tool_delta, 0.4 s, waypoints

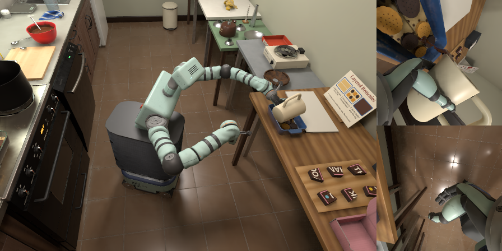R 293 910 752, 49 35 80, -19 94 -29, 32, tips 13 17 104, 18 61 105, 3 62 106. L 582 841 887, 33 -47 -82, -30 -88 38, 81, tips 8 12 102, 18 -89 104, 2 -90 104. Base. Camera 1858, 3 75 66, 100 -4 0

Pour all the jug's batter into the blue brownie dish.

R499500499500500500501t499500500i500501500m500501499 L496492518499503495493t506458503i498528504m501523500 B500500500
